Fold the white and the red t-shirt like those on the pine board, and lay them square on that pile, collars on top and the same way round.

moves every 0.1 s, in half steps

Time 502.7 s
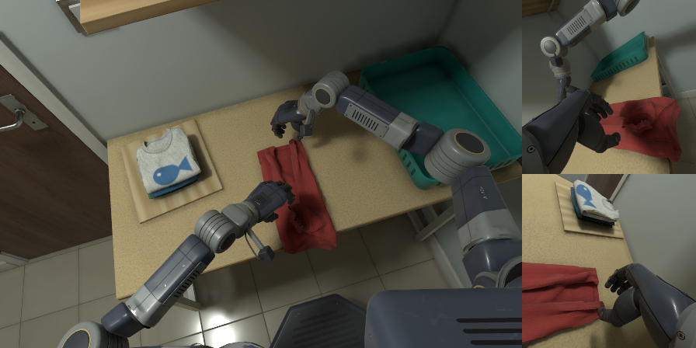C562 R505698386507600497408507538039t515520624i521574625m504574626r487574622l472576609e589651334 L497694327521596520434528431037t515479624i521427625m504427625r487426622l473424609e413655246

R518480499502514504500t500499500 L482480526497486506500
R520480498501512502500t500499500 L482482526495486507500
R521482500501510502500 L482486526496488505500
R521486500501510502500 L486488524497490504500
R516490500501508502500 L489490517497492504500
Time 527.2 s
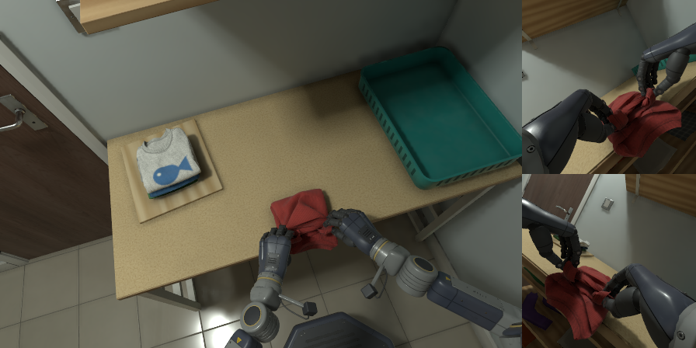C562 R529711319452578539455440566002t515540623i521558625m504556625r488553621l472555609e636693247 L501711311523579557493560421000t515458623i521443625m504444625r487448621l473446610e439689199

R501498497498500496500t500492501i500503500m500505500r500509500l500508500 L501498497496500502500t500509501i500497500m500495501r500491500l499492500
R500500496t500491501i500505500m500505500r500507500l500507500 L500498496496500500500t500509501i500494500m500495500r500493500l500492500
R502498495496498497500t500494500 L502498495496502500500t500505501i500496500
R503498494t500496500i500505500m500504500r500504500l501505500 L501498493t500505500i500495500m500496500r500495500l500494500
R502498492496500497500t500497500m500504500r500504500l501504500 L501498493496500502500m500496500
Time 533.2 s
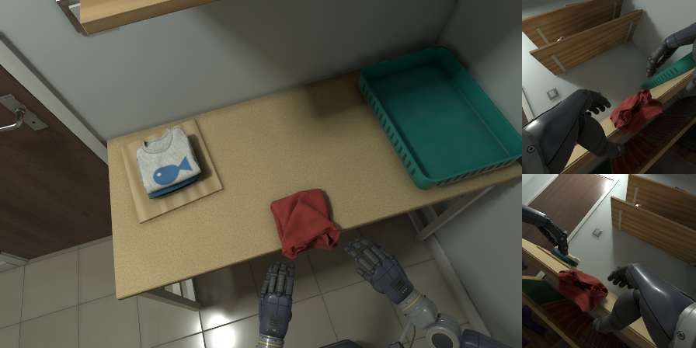C562 R543712297445556562465417544081t515498624i521595626m504594625r487595621l473594608e649687222 L499713285518556581491583445076t515499624i521408625m504408625r488407621l473409609e441684171

R490522519514500508500t500497500i500503500m500502500r500501500l500503499e489500563 L499522523515500499500t500502500i500498500m500499500r500499500l499496498
R486520521514500508500t500494500i500506500m500508500r500507500l500506497e480506552 L501520522515500499500t500506500i500494500m500494500r500494500l499493497
R485518522512500509500t500497500i500503500m500502500r500502500l499505498 L502520524516500500500t500502500i500498500m500499500r500499500l499496499
R483516523512500509500t500495499i500505499m500507500r500507500l499507496 L502516529515498499500t500505500i500495500m500494500r500494500l499493497
R482514526514500508500t500499500i500501500m500502500r500502500l499505497 L501512531515498499500t500502500i499498500m500498500r500499500l500498499
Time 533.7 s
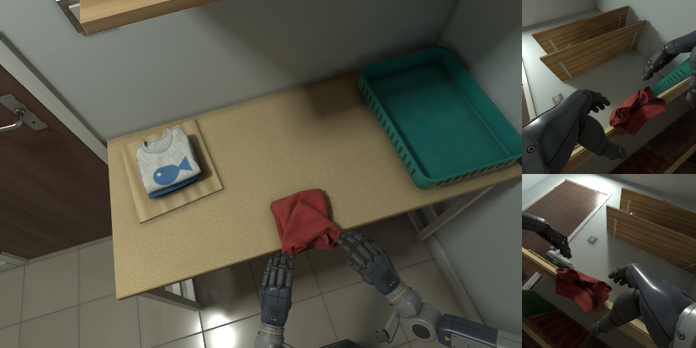C562 R538717304441543568473410533095t515492624i521602625m504601625r487601622l472598605e643689235 L499718293518543589492590458087t515504624i522402626m504403625r487402621l472403606e443689183

R481508528510502506500t500496499i500503499m500505500r500505500l499506497 L502508533512500500500t500504500i499496500m500495500r500495500l500496498
R479502532t501500500i500499500m500501500r500501500l500503498 L504502537506500499500t500501500i500499500m500499500r500499500l500499499
R477498533503500501500t500498499i500502499m500503500r500503500l499505497e472516515 L503498539t500502500i500498500m500497500r500497500l500498499e517516527
R476498531i500503499 L506498540e518516524
R480496527l500501500 L505498534i500499500e512510523
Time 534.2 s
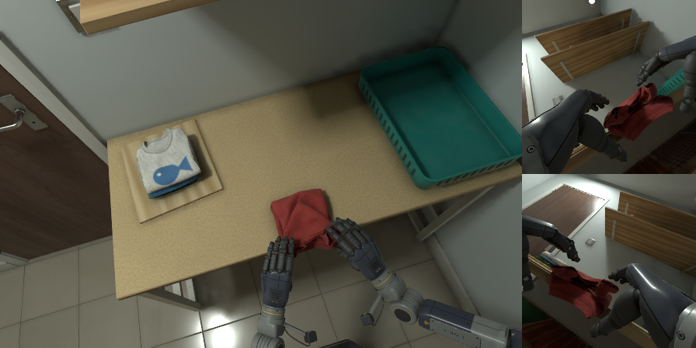C562 R532718313440537570476407528096t515489623i521601626m504605626r487606622l472604602e635694241 L501719304519537591493593463095t515508624i521398625m504398625r487398622l472399604e447693192

R485496519 L503498523e508506519
R492498511t500499500 L502498512e506504511
Rl500501500
hold
hold
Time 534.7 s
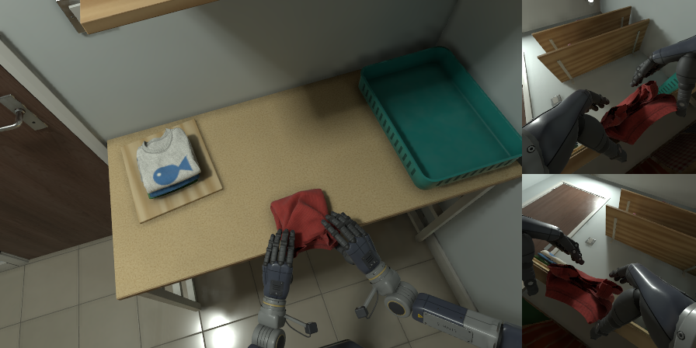C562 R530717316440537570475407528096t515488623i521605624m504606626r487606622l472603603e633695242 L501719308518537591493593463096t515508624i521398625m504398625r487398622l472399604e448694194

Rt500501500i500499500r500499500l500499500 L500498500t500499500i500499500m500501500r500501500
R499496498t500503501i500498501r500494500l500497502 L501496502t500498501r500502500l500501501
R498492501t500511503i500494502m500495500r500493500l500497502 L502494504t500491502i500503501m500503500r500504500l500503501
R498492501t500505502i500501500m501500500r500496500l499500500 L504492503t500497500i500503500m500504500
R498494501t500509502i500498500m500499500r500498500l500499500 L503492501t500497500i500502500m500505500r500504500
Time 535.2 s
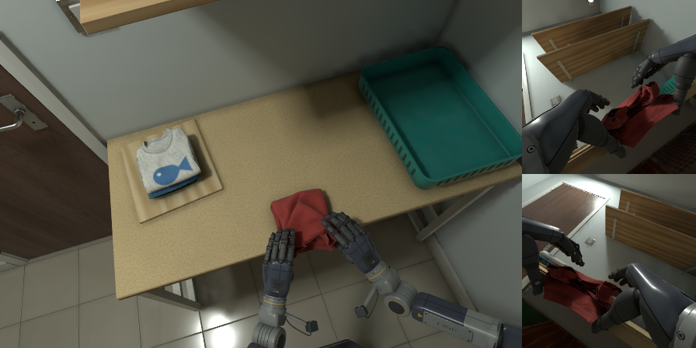C562 R530716316440537570476407528093t515495625i521601626m504604626r487600622l472599605e633695242 L501718309518537591493593463087t514503625i521402627m504401625r487401622l472402605e448694195

R497492499t500499500i500500499m500497500l500501500 L503492501i500500499m500504500r500503500l500502501
R497492499t500501501i500501500m500498500l500501500 L503492501i500502498m500505500r500505500l500504502
R500492500t500508501i500499500m500497500r500499500 L502490499i500503498l500503502
R499492498t500500499i500502499m500496500r500495500l500497501 L502488499t500497499i500504498m500505500r500505500l500504502
R499490498t500499499i500501499 L504488498t500498499i500501499
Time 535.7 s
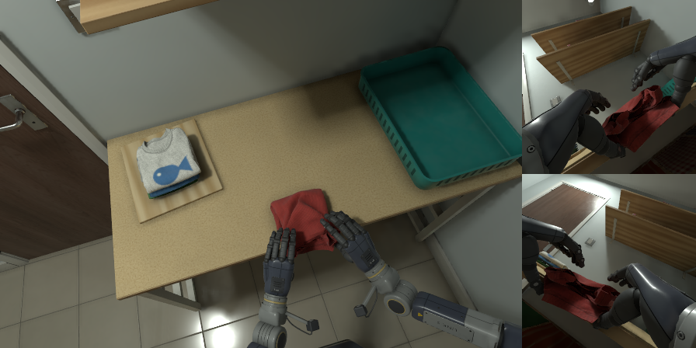C562 R529714317440537570475407528082t515500626i521595627m504600626r487597622l473596607e633695243 L502715309518537591493593463078t515501625i521408625m504408625r488408621l472406607e448694195

R499488498t500497498i500500498m500496500r500495500l500497502 L504486498t500494499i500504500m500505500r500504500
R499488498t500501499i500498498m500495500r500496500 L502486499t500497500r500503500l500503501
R501488497t500503500i500497498r500495500l500498501 L501488497t500495500i500505500m500505500r500505500l500505501
R501486497t500505500i500500499m500495500l500498501 L501488497i501500500m500501500r500504500l500505501
R501486497t500505500i500496500m500495500r500495500l500496502 L501488497t500492500i500503500m500501500r500505500l500505501
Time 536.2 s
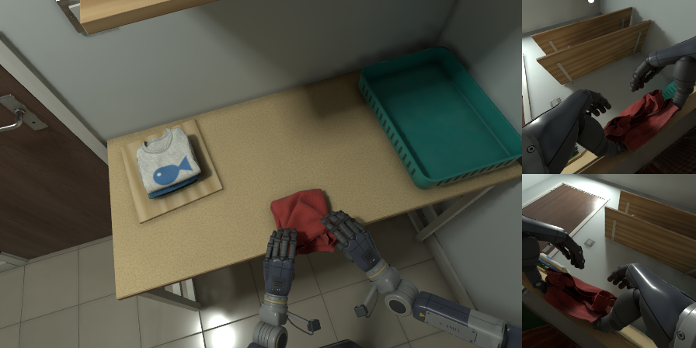C562 R529711316440537570475407528077t515501625i521593625m504593625r487590622l473592608e633694242 L502712309518537591493593463068t515495624i521412625m504413625r488414621l472412609e448694194

R501490497i500495500m500495500 L501488497t500497500i500504500m500503500
R501492497t500504500m500495500r500495500l500495501 L501490497t500495500i500505500m500505500r500504500l500504500
R499494498t500505500i500496500m500495500 L501492497t500496500i500505500m500505500r500503500
Rt500505500i500495500m500495500r500495500l500496500 Li500505500m500505500r500504500l500504500
R499500498t500504500i500495500m500495500l500497500 Lt500496500i500505500m500504500r500503500
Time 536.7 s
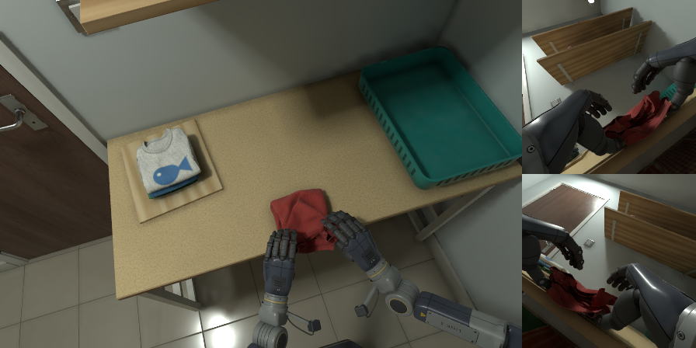C562 R529710316440537570475407528062t515508624i521585625m504585626r488584622l473585609e634694242 L502711309518537591493593463054t515489624i521419625m504419625r488419622l472418609e447693193

R500502500t500504500i500495500m500495500r500495500l500496500 L500502500t500496500i500505500m500505500r500505500l500504500
R500502504t500505500i500495500m500495500 L499504503t500496500
R499504507i500495500m500495500r500495500l500497500 L498502505t500496500i500504500m500505500r500505500l500504500
R498504505t500504500i500495500m500495500l500497500 L498502508t500496500i500503500r500503500
R498504505t500504500i500495500m500495500r500495500l500497500 L498502508t500496500i500505500m500504500r500504500l500504500
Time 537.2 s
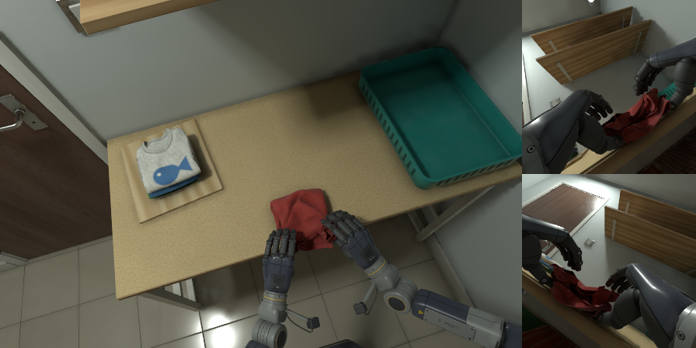C562 R528711318440537570475407528049t515514624i521578625m504578626r488578622l473580610e633694243 L502712311518537591493593463043t515483624i521425625m504426625r488425622l472423609e448693195

R499504507t500504500i500496500m500496500l500497500 L498502505t500496500e505502504
R499502507t500504500i500495500m500495500r500495500l500497500 L498504505t500496500i500504500m500504500r500504500l500504500e505502504
R499502503t500504500m500496500l500497500 L497504504t500495500l500503500e503502505
R500504500t500504500i500495500m500495500r500495500l500497500 L498502501t500497500m500501500r500506500l500506500
R502504499t500505500l500496500 L500502500t501489498i500506499m500503499r500506500l500506500
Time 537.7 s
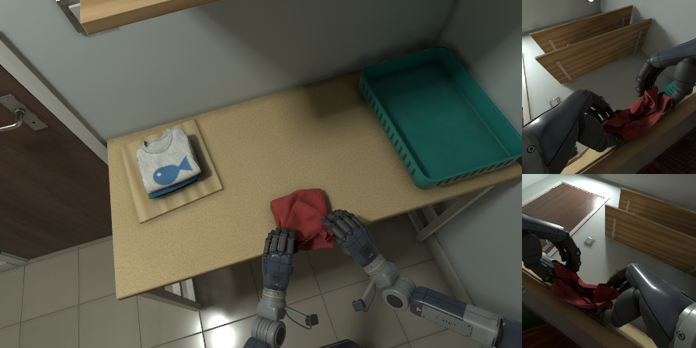C562 R528712320440537570475407528037t515519624i521571625m504571626r488571622l473576610e632694245 L501713312518537591493593463033t515478624i521430625m504429625r488431622l472429609e448694196

R502502499t500505500i500495500m500495500r500495500 L499502498t500495500i500505500m500505500r500504500l500504500
R501502497t500505500l500496500 L501502497t500496500
R501502497t500505500i500495500m500495500r500495500l500496500 L501502497t500498500i500501500m500501500r500502500l500503500
R501504497t500505500l500496500 L501504497t501486496i500507498m500503499r500504500l500505500
R501504497t500505500i500495500m500495500r500496500l500495500 Lt502476492i500512496m500506498r500505500
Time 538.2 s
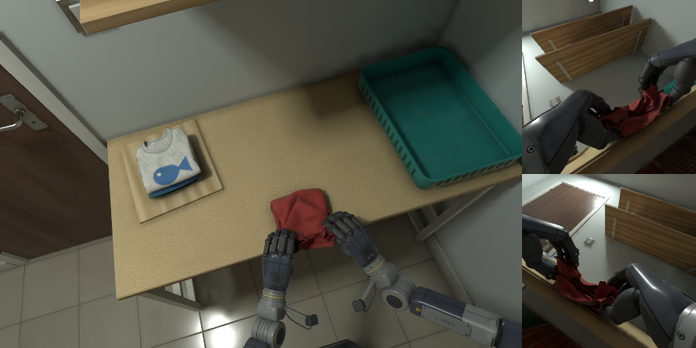C562 R528713320440537571476407528025t515525625i521565626m504565626r488565622l472570610e632694245 L501714312518537591493593463020t516469623i521436625m504434625r488436622l472434609e448694196

R501504497t500505500r500497500l500495500 L501502497t502478492i500512496
Rt500505500i500495500m500495500r500495500l500494500 L500502496m500505499l500502500
R501502497t500505500l500495500 L500502496t501488496i499509498m500504499r500502500l500502500
R503502496t500505500i500495500m500495500r500495500l500494500 L498502496
R503504496t500505500e498504492 L499502498t501487495i499510498m500504499r500502500l500502500
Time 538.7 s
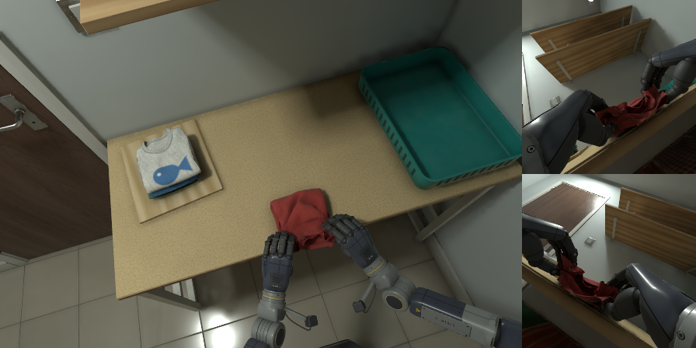C562 R528715319440537570475407528012t515532625i521559626m504558626r488559622l472561610e632694245 L501715312518537591493593463004t516459621i521440624m504439624r488440622l472438609e448694196

Rt500506498i500496499m500498499r500494500l500493500e496504493 L499502498t502486494i500511496m500505498r500503500l500503500
R501502497t501516495i500491497m500495498r500493500l500493500 L500502496t502485494i500512496m500506499r500503500l500503500
R501502497t502524491i500486495m500493497
Rt502525490i499486495m500492497
Rt502523490 Lt501484493i499513496m500506498r500502500l500501500
Rt502523490i499486494r500499500l500499500 Lt501483493l500502500
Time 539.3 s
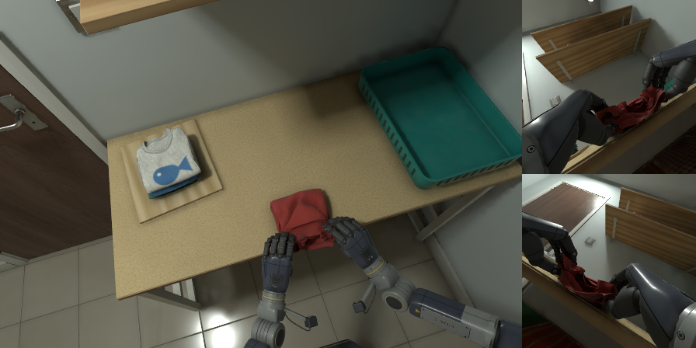C562 R529715319440537570476407528003t515538624i520557626m504556625r488551622l472553610e631695244 L501715311518537591493593463003t516459622i521441625m504441625r488444622l472442609e448694196

Ri500485494
Rm501492497r500499500l500498500 Li499513495m501506498r500501500
Rt502524490r500499500 Lt502482492i499514495r500501500l500501500
hold
Ri498485494 Lr500501500l500501500
Lm500507497
Lt502481492
hold
Rr500499500
Li499515495r500501500l500501500
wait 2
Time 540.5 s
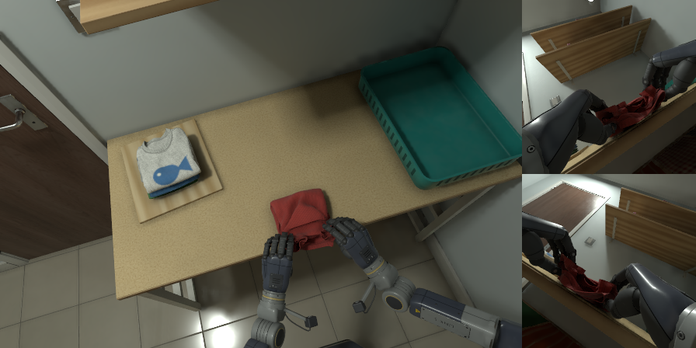C562 R529715319440537570476407528003t516538624i520557626m505556626r488549622l472551610e631695244 L501715311518537591493593463003t516459622i520441626m504441625r488447622l472445609e448694196

Le492494511
Lt502480491i500515494e482484521
R501498497 Le481482524
R501494497497500499500 L500494500498500501500e485484515
R502490499494502497500 L500490500494498501500e489488504
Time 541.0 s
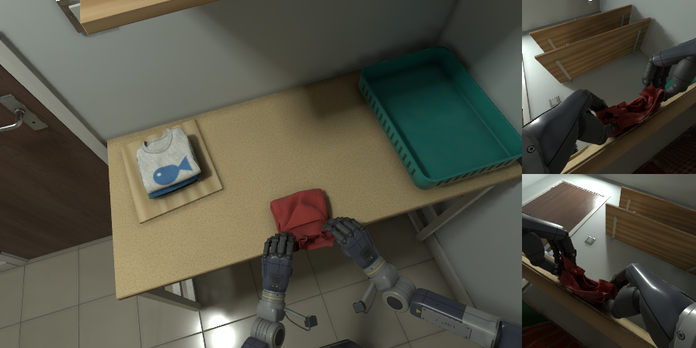C562 R529715319440539570475408530003t516538624i520557626m505556626r488549622l472551610e632695243 L501715312518539590493592462003t516459623i521441626m504441625r488447622l472445609e445690200

R500484500492504493500 L500484500488496502500
R499478498488504491500 L500478500485496501500
R499474498485504490500 L500474500483496502500
R500472500484504488500 L500472500481496503500
R500476500485502490500 L500476500485498501500m500507497
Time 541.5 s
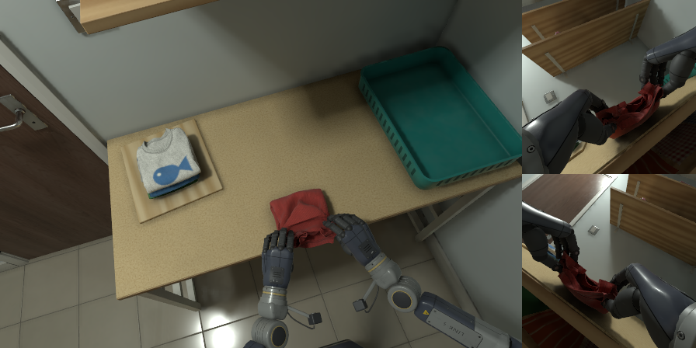C562 R529709319447553566468415543003t516538624i520556626m505556625r488549622l472551610e630699233 L501709312514553584493585448003t516459623i521442626m504442625r488447622l472445609e445691194

R499478498492500493500 L499480498489498501500
R501478497496502497500e497502499 L500484500489498501500r500501500
R502482499494502497500e538470557 L500484500489498501500e516512491
R501484502488502491500e543456579 L501478502488498502500e504504500
R499476503484504488500e534452584 L501472502485496501500e475478525
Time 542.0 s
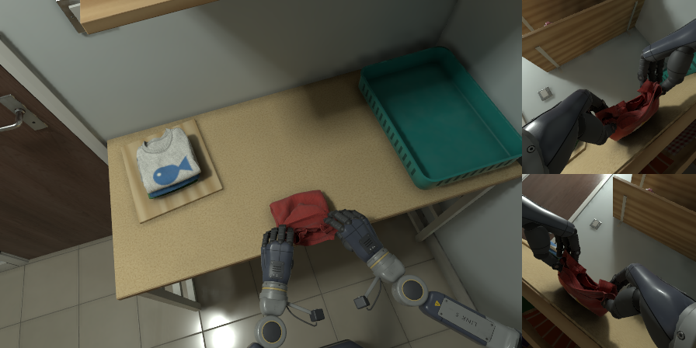C562 R529704320452562562464421550003t516538624i520556625m505555625r488549622l472551610e632697237 L501704312512562577493578438003t516460623i521442625m503442625r488448622l472445609e448694191

R498474501484504488500e530442588 L500470500482498501500e445448550
R498472501483502489500e526432590 L498472501479500503500e437430564
R499470503481500490500 L499472503478500501500e443422567
R500470500480500488500 L501470502478500501500l500501500
R500468500480500488500 L501468502478500501500
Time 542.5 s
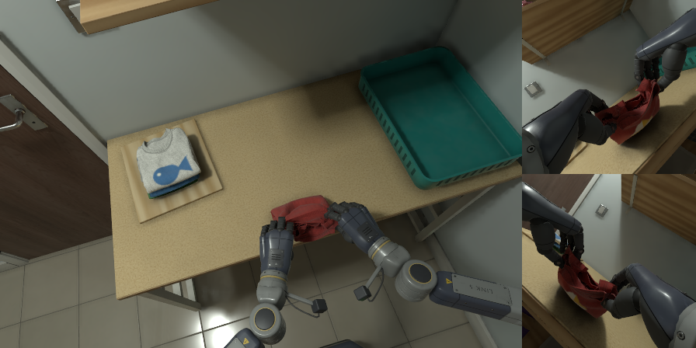C562 R529697320460577550456436563003t516538624i520556625m505555625r488549622l472551610e638678261 L500697313511577563492564424003t516460623i521442625m503442625r488448622l472446609e433675207

R498468501481500490500 L501468502479498500500
R499468503481500490500 L501468502479500500500
R499470503481500490500 L499468503478500501500
R499468503481500490500 L499468503478500501500
R499466503481500490500i500485494 L499468503479500500500t502479491e495408537
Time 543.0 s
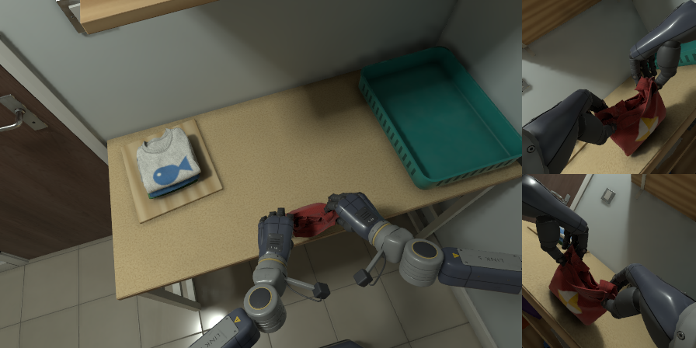C562 R528689321467587537451451572003t515538624i520556625m505555625r488549622l472551610e637657275 L500689313510587548492549413003t516460623i521442625m503442625r488448622l472446609e428652221

R499466503483500489500 L499466503479500500500
R499464503483500489500e485416526 L501464502479500500500
R499464503484498491500e485416519 L499464503479502500500
R498462501485496492500e489428513 L499462503481504499500
R499460503485496492500 L499460503484504500500
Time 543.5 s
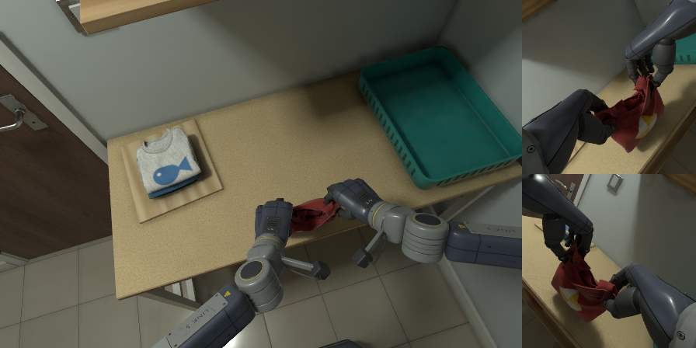C562 R528679322476595520446470578003t516538624i522556625m505555625r488549622l472551610e634634281 L500679314511595529490530405003t516460623i521442625m503443625r488448622l472446609e429628227

R499460503485496492500 L501460502484504500500
R499460503485496492500 L499458503484504500500e514452504
R499458503486496492500 L497456504482502501500e510478506
R499456503486496492500e482458501 L499456503481504499500e510488510
R499454503485496492500e483464502 L501456502483504498500e508494511
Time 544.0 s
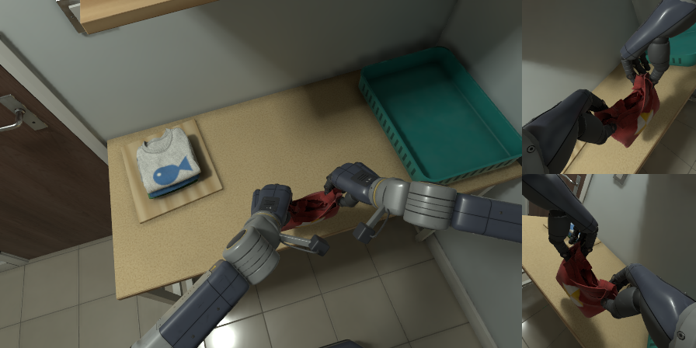C562 R528667323483598506441485579003t516538624i522556625m505555625r488549622l472551610e630621282 L500667315512598513487514402002t516460623i521442625m503443625r488448622l472446609e432617228

R498456501485496492500e481476503 L499458503486504499500e506508515
R500462500487496493500e482484505 L499464503487504500500e510510518
R498470501490496494500e484488504 L500470500488502500500
R501478502494498497500 L500476500491502500500
R502486499496500497500 L500486500
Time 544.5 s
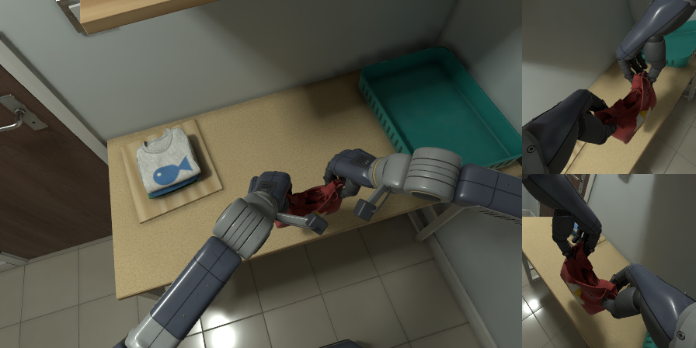C562 R528659323488599495438496578003t516538624i522556625m505555625r488549622l472551610e627616283 L499659316513599502484504401002t516460623i521442625m503443624r488448622l472446609e434617231

hold
L501498497
hold
hold
hold
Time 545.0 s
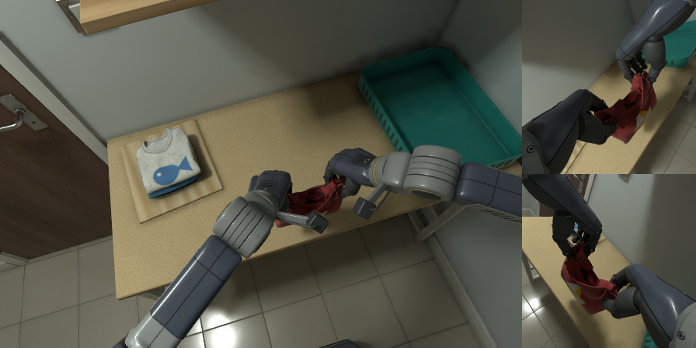C562 R528659323488599495438497579003t516538624i522556625m505555625r488549622l472551610e626615283 L500659316513599502484504401002t516460623i521442625m503443624r488448622l472446609e434616232

hold
hold
hold
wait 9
Le498516505
Le500532512
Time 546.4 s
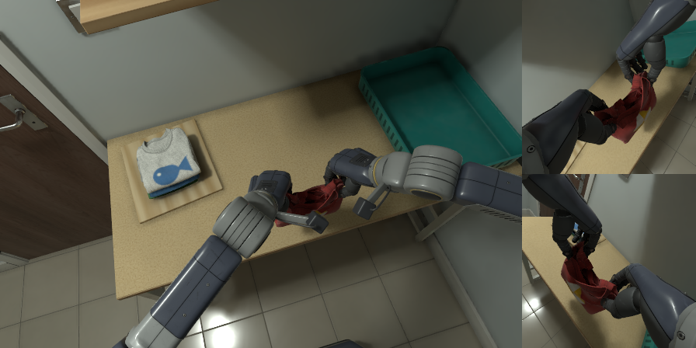C562 R528659323488599495438497579003t516538624i522556625m505555625r488549622l472551610e626615283 L500659316513599502484504401002t516460623i521442625m503443624r488448622l472446609e434618232

Le500538513
hold
hold
hold
hold
Re499524507
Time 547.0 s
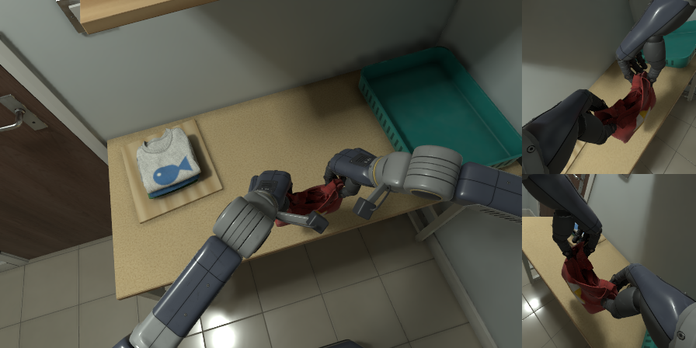C562 R528659323488599495438497579003t516538624i522556625m505555625r488549622l472551610e626615283 L500659316513599502484504401002t516460623i521442625m503443624r488448622l472446609e434622233

Re493540513
Re497542511
hold
hold
hold
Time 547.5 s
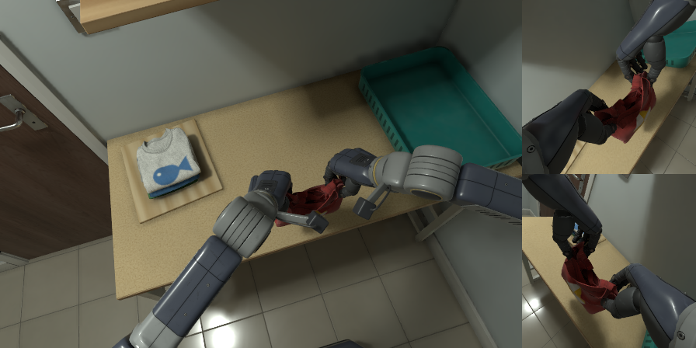C562 R528659323488599495438497579003t516538624i522556625m505555625r488549622l472551610e626622284 L500659316513599502484504401002t516460623i521442625m503443624r488448622l472446609e434622233

B501501500
B506506502
B513513505
B521521508
B529528511
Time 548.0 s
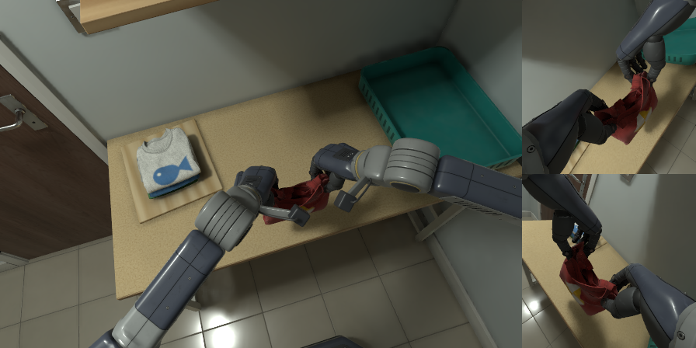C562 R518659327488599495437496577003t516538624i522556625m505555625r488549622l472551610e618622289 L490659319512599502486504401002t516460623i521442625m503443624r488448622l472446609e427622235

B535534513
B539539514
Li499515495 B542542515
B544544516
B545546517
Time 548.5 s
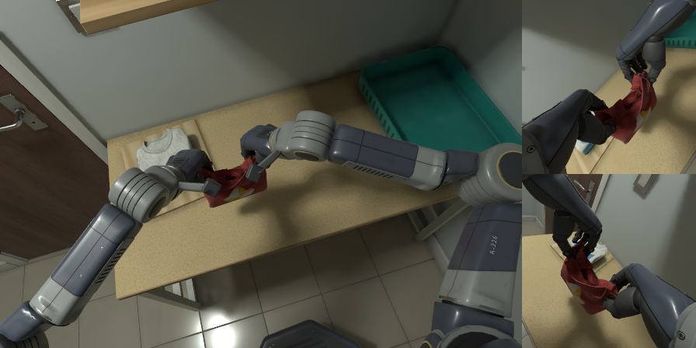C562 R480659341489599494432496574003t516538624i522556625m505555625r488549622l472551610e585622308 L453659332512599503492504400002t515460623i520443626m503443624r488448622l472446609e397622244

Lt502478490i500515494m501507497r500501500 B545545517
Lm501507498 B544543516
R501498497 B540540515
B536536514
Ll500501500 B530530512
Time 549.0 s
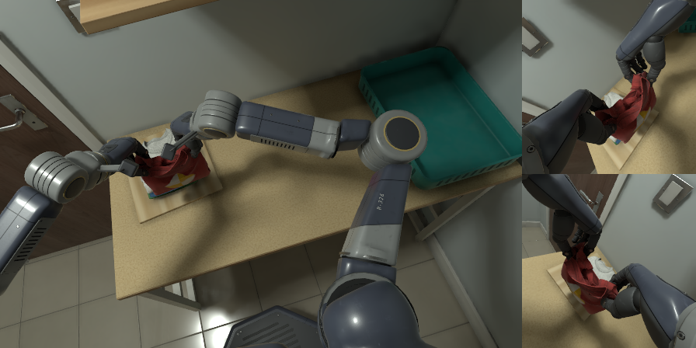C562 R445659352489599494428497570003t516538624i522556625m505555625r488549622l472551610e548622326 L418659341512599503497504400002t516460623i521443626m504443625r488449622l472446609e365622250

Lt502477490 B524524509
B517517506
B509509503
Li499515494
hold
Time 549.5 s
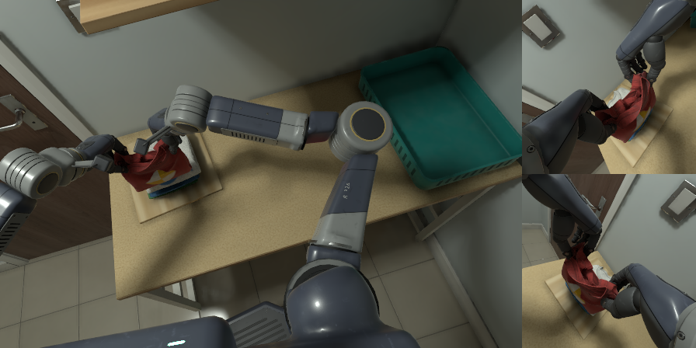C562 R433659355489599493427497568003t516538624i522556625m505555625r488549622l472551610e536622332 L406659343512599504499504400002t516460623i521443626m504443625r488449622l472447609e353622252

hold
hold
hold
hold
hold
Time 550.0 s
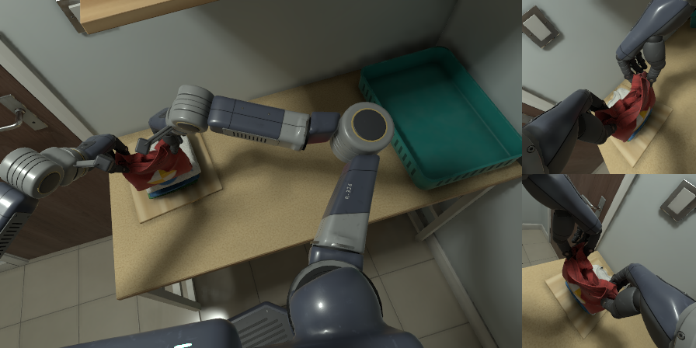C562 R433659355489599493427497568003t516538624i522556625m505555625r488549622l472551610e535622332 L406659344512599504499504400002t516460623i521443626m504443625r488449622l472447609e354622252

hold
hold
hold
hold
hold
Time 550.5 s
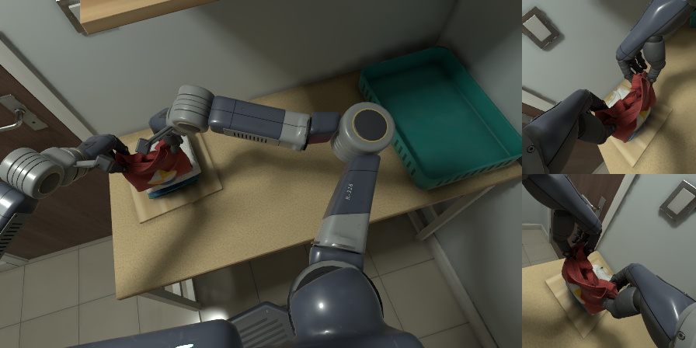C562 R433659355489599493427497568003t516538624i522556625m505555625r488549622l472551610e535622332 L406659344512599504499504400002t516460623i521443626m504443625r488449622l472447609e354622252

hold
hold
R500504500 L502504499
R499510503 L501510502
R498516505499498498500 L498516505498500501500
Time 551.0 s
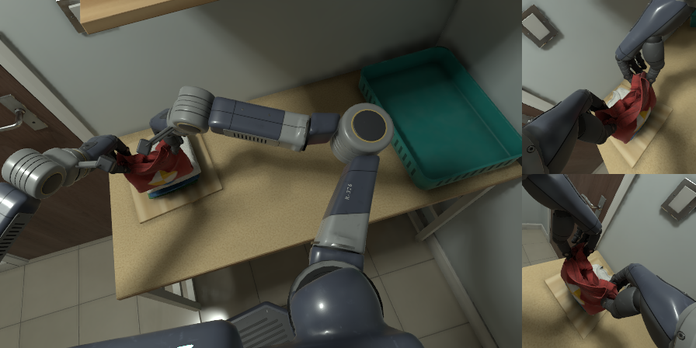C562 R433660355489599493427497568003t516538624i522556625m505555625r488549622l472551610e535623332 L406660344512599504499504400002t516460623i521443626m504443625r488449622l472447609e354623252

R498520508 L498520508497500499500
R498522513499500498500 L497522511497500499500
R497524515499500498500 L497524515
R495522516499498498500 L498522517498498501500
R496518518497498499500 L495520516496498500500
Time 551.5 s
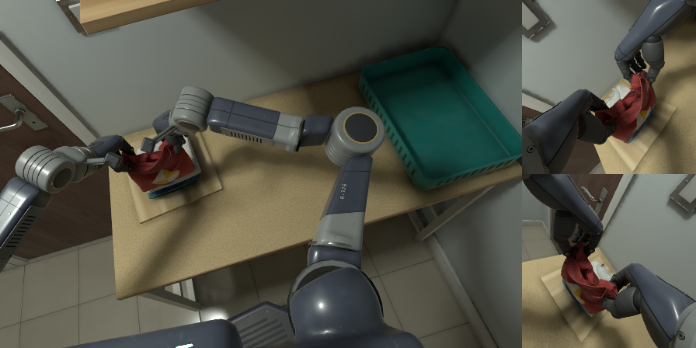C562 R432667360491599492426499567003t516538624i522556625m505555625r488549622l472551610e533627333 L405667348512599501500501400002t516460623i521443626m504443625r488449622l472447609e355627256

R495514521496498497500 L494514519494500501500
R492512523494498494500 L492512523494500501500
R490510524494498494500e465496507 L491510525493500499500e519498526
R487508526496500493500e466498505 L488508525491502500500
R488506527496500493500e460502506 L487506526491502500500
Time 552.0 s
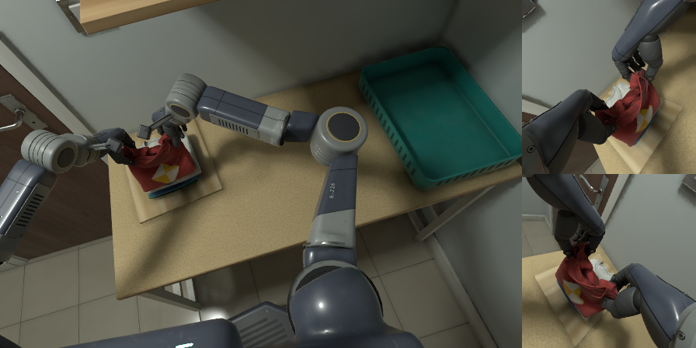C562 R429670367496599487425506566003t516538624i522556625m505555625r488549622l472551610e526628334 L402670355512599494499494400002t516460623i521443626m504443625r488449622l472447609e359627262

R488508525493498492500 L489508526491500500500
R488512525494498494500 L489510526491500500500
R489514522495500496500 L489512522494502501500
R489514522497500495500 L489514522496502500500
R489514522498500496500 L489516522496500500500
